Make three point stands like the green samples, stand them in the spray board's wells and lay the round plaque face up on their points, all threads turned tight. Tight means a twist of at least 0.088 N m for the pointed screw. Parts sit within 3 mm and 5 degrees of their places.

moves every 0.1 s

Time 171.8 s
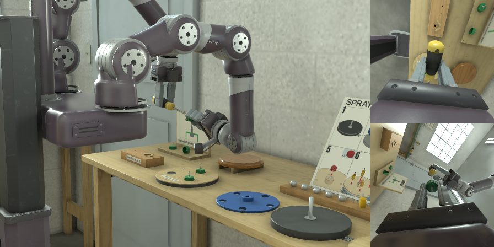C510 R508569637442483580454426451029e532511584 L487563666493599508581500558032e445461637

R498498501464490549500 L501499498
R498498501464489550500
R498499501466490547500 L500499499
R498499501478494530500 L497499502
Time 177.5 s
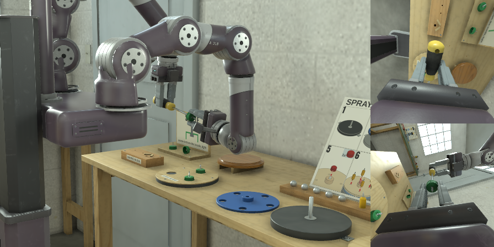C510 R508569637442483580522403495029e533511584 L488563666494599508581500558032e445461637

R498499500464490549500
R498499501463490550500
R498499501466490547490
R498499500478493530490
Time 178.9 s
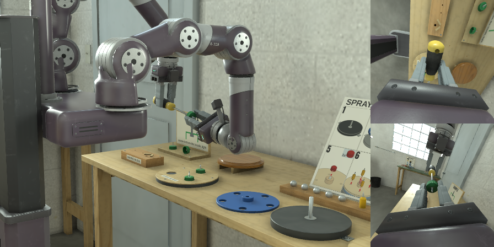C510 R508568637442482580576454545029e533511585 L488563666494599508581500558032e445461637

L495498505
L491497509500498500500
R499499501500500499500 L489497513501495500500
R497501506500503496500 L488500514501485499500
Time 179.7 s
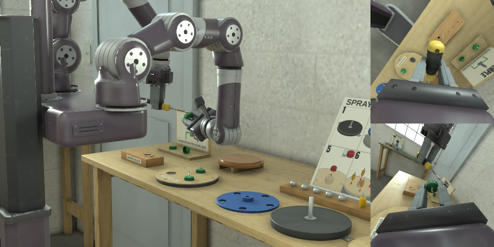C510 R506572650459498591570435530029e527505591 L480566675494600507527494596032e442462642

R494514540492525467500 L492512506502444495500
R495514535488524465500 L492512506502443496500
R497513527486523465500 L493512505502443496500
R499513519483520466500 L493513504502443496500
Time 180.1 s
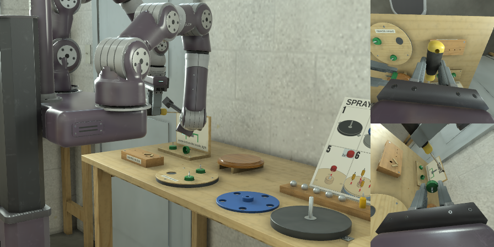C510 R505578664497526597538411525029e508495604 L477572678496600505446493584032e443464645

R499513512479517469500 L493513504502442496500
R499516504475512477500 L493512505502443496500
R498520499472508486500 L493512505502443497500
R497523493470504496500 L494512505501442497500e499511507
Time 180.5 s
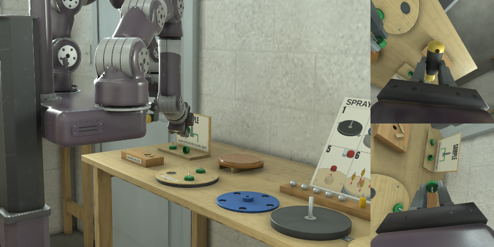C510 R504586666522556580518417553029e490486609 L474578681497600504401496515032e443468648

R496525488468502504500 L494513505501442497500
R495524482467501508500 L493513504501442497500
R494522477467500509500 L493512504501442498500
R492520472467500510500 L493512505501443498500
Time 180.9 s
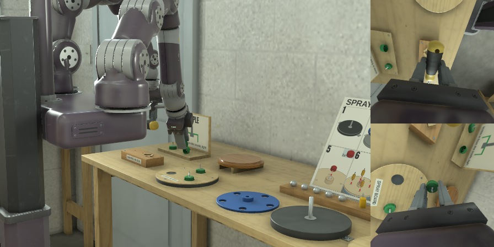C510 R502597658514588545526452584029e487481608 L472584683498600502424500435032e443472652

R491518469468500510500 L494512505501443499500
R491514470471500509500 L493513504501442499500
R492511473475500508500 L493512505501443499500
R494507479481500506500 L494511504500447499500
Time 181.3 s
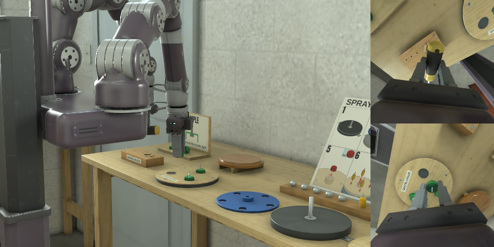C510 R499602647502600508529492595029e487483610 L469590686499600501497501400032e443475656

R496504486488500503500 L495509504500455499500
R498502492494500501500 L496507502500466500500
L497504501500478500500
L498501499501489500500
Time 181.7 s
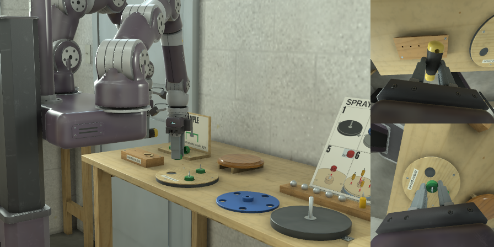C510 R498603645500600500529500596029e488485611 L468593688500600500541500409032e443478658

hold
hold
hold
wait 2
R501499498
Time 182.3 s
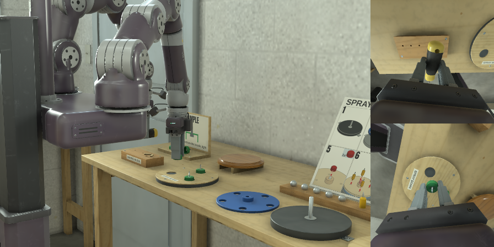C510 R498603645500600500529500596029e488485611 L468593688500600501541500409032e443478658

hold
hold
hold
R495506499
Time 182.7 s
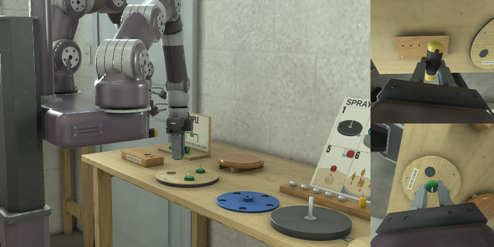C510 R498603645500600500529500596029e488485611 L468593687500600501541500409032e443478658

R490514500
R487519501
R488520501
R492518500
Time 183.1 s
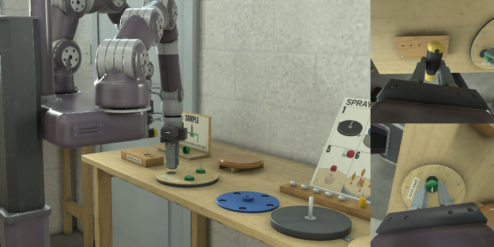C510 R493612645500600499529500596029e485491614 L468593688500600501541500409032e443478658

R497514499
R499509499
R500505498
hold
